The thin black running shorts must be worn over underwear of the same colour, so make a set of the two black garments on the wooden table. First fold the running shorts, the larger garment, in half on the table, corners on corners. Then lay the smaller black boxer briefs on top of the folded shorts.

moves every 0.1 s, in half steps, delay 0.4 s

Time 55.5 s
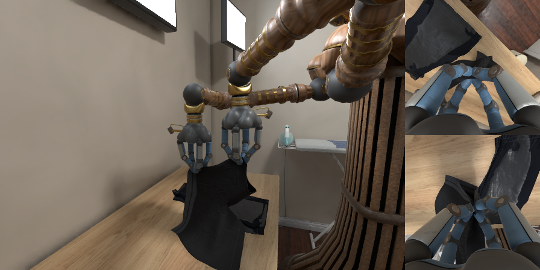C509 R492564453499600500593501538000t500497678i519502675m501517677r488499675e546501543 L534548430506600499592494462004t500508677i510500676m497484673r488494676e564454336

R527538560e512526555 L538544580
R528548553e515532552 L536558573499500499500
R526552548e516534547 L536564568499500501500
R525554547e519536547 L533568565
R522554547e519534542 L531570564500502503500
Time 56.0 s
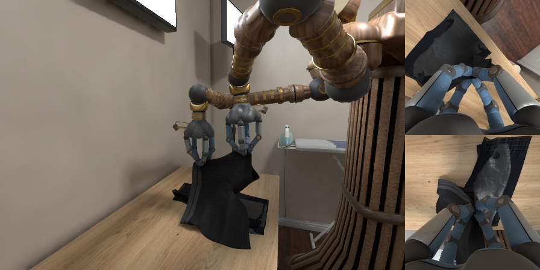C509 R497567471499600500590500544000t500497678i519502675m501517677r488499675e548505562 L543552454511599496594488468004t500508677i510500676m497484673r488494676e538455357

R520558546e520536540 L528574561
R520556546e522536539 L528578558502500504500
R520556543e521534536 L525580553503500508500
R519554539e523532534 L523582549506500511500
R517556537e523532532 L525584544509500511500
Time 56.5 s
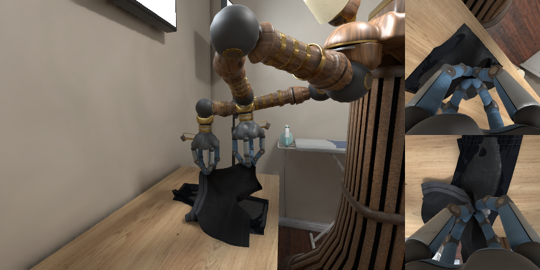C509 R503582484500600500590500543000t500497678i519502675m501517677r488499675e554514575 L551571472510599494594488468004t500508677i510500676m497484673r488494676e518467382

R517554535e521530527 L522584542510500509500
R515550528e519528520 L517576535507500507500
R512542522e516524515 L514562526504500504500
R509532517e512518511 L511546521
R506522511 L509532514
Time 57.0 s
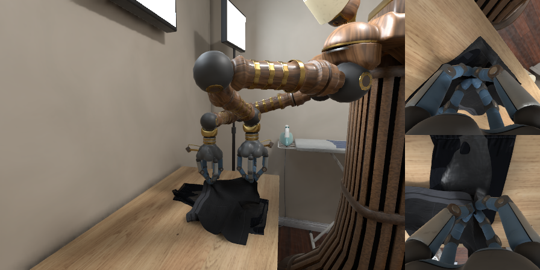C509 R507598494500600500590500543000t500497678i519502675m501517677r488499675e560523584 L556594485502600498595497467004t500508677i510500676m497484673r488494676e509486401

R503510506 L506516508
R503502503
hold
hold
hold
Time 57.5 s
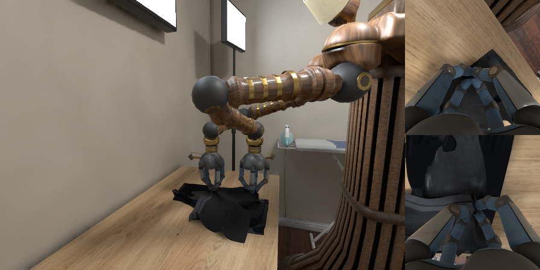C509 R509606498500600501590500543000t500497678i519502675m501517677r488499675e562527587 L559606490501600500595499467004t500508677i510500676m497484673r488494676e508497408

hold
R500498500
R499500501
hold
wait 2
Rt500525481i471498479m499464473r532501475 Lt500477483i468500474m503526482r532504475
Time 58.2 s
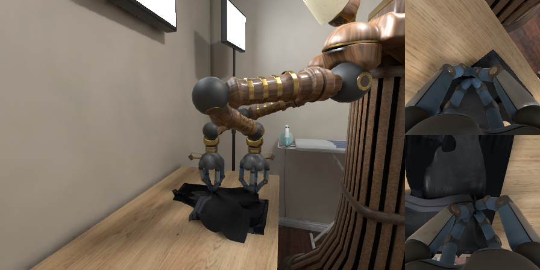C509 R509606498500600501590500543000t500497678i519502675m501517677r488499675e562527587 L559606490501600500595499467004t500508677i510500676m497484673r488494676e508497408

Rt500502495i486498492m499482488r514501490 Lt500495493i487500489m503511494r514504489
Rt500482501i505498502m500505499r491501501 Lt500516501i511500500m503492503r491504500
Rt500476501i512499504m500514502r482502503 Lt500518502i520500503m503485506r482504503
Rt500479501i513499504m501519504r481504504 Lt500522503i521499504m502482507r480505504
Rt500486501m500513503 Lt500511502i513500503m501489504r487503503
Rt500495501i503500501m500504501r496500501 Li504500501m500497501r496501501
Lt500499500
R504484501t500495500i505500500m500505500r495499500 L504486501t500505500i505500500m500494500r495500500
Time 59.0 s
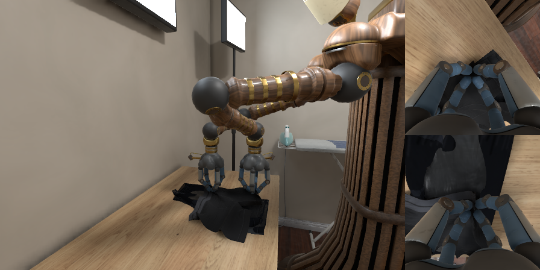C509 R509607498500600501590500543028t500477678i526500677m500524677r476500677e562527587 L559606490501600500595499467029t500524678i524500677m500475677r476498677e508497408

R506460503t500492500i508500500m500508500r492500500 L506462503t500508500i508500500m500491500r492500500
R513432507r493500500 L512434505
R523410510t500496500 L523410510m500496500
R535400515e501456531 L535402518497500500500r498500500e496442529
R546402521e504454534 L545402522494500497500e496440548
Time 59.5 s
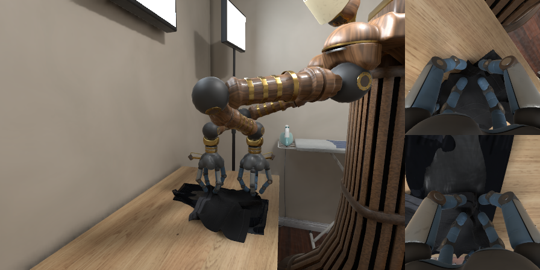C509 R509604498500600501590500543049t500466679i534500679m500534679r466500679e562525588 L559604490501600500595499467049t500534679i534500679m500466679r466500679e508495407

R549412523e509462535 L548412525491500495500e495450555
R545428522e510472531 L546428523491500495500e497464554
R538446518e508478524 L539446520e499474545
R530462511 L532462516497500497500e499482531
R520476508 L522476509
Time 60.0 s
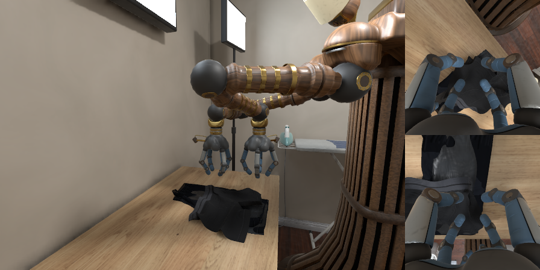C509 R516583502499600501590501543060t500460679i539500679m500540679r461500679e563516595 L565582493501600499595499468060t500540679i539500679m500460679r460500679e507483413

L510490504
R503496500
hold
hold
hold
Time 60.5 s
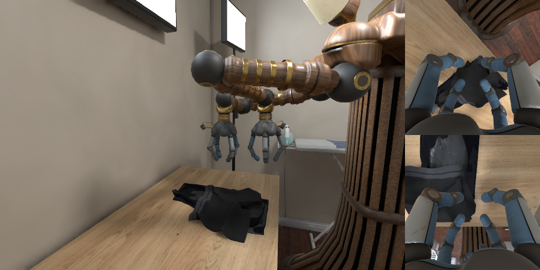C509 R525569506499600500590500543060t500460679i539500679m500540679r461500679e565511601 L574569497504600495594495468060t500540679i539500679m500460679r460500679e507476424

L493500478492500503500t500502500i503500500m500498500r498500500
L484502453486502506500t500503500m500497500r497500500
L474504428479502508500
L468506411474502511500e506468473
L465506405471502511500e507464477
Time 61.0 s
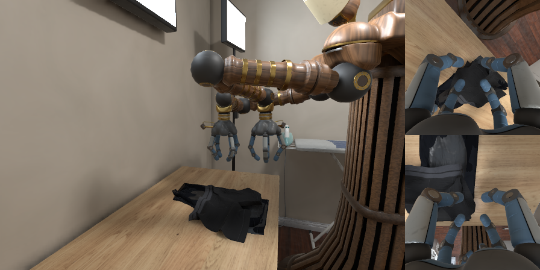C509 R525569506500600501590500543060t500460679i539500679m500540679r461500679e565510601 L574569497504600495594494468060t500540679i539500679m500460679r460500679e507476424

L463508404469500510500e509470478
L463510404468502509500
L462510403466502510500
L463512404468502509500
L465518405468504509500e501494487
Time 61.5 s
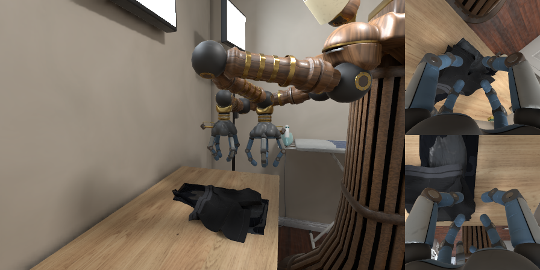C509 R525569506500600501590500543060t500460679i539500679m500540679r461500679e565510601 L566570477496597475594495467066t500543679i542500679m500458679r457500679e508469418

L463526407468504506500e501502496
L465536414468504506500
L476560435476504508500
L485580460488502510500
L495584479498502511500
